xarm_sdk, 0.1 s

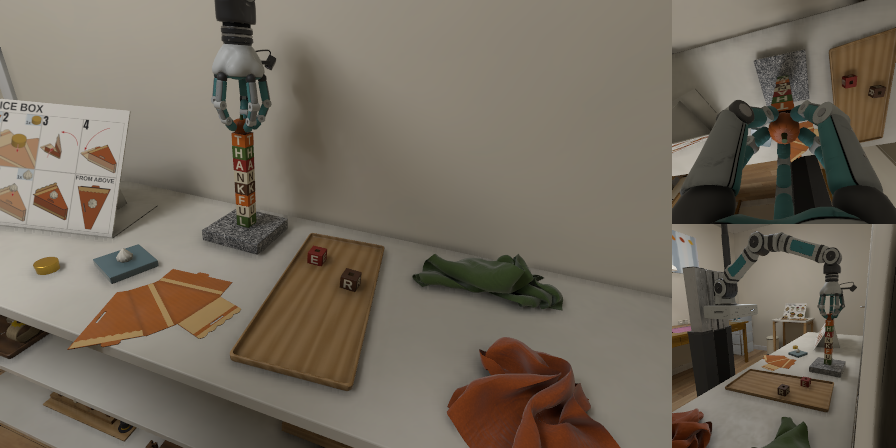R 729 -85 276, 0 0 -100, -95 -32 0, 36, tips 0 -25 147, 24 -7 148, 15 22 147, -16 21 147, -24 -8 147. Base. Camera 34 -447 431, 87 17 -45, 23 -97 7
arm.set_servo_cartesian([728.6, -85.4, 275.9, 179.8, -0.2, -71.3])
arm.set_gripper_position(191)
arm.move_thumb(0.0, -24.8, 147.3)
arm.move_index(24.4, -6.9, 147.6)
arm.move_middle(14.6, 21.9, 147.4)
arm.move_ring(-15.6, 21.1, 147.0)
arm.move_little(-24.0, -7.8, 147.0)
base.move(0.0, 0.0, 0.0)

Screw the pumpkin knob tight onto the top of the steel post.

arm.set_servo_cartesian([728.8, -85.9, 275.9, 179.7, -0.2, -45.3])
arm.set_gripper_position(240)
arm.move_thumb(0.0, -30.8, 146.3)
arm.move_index(30.4, -9.9, 146.6)
arm.move_middle(18.6, 25.9, 146.4)
arm.move_ring(-19.6, 26.1, 146.0)
arm.move_little(-30.0, -9.8, 146.0)
base.move(-0.1, -0.1, 0.0)
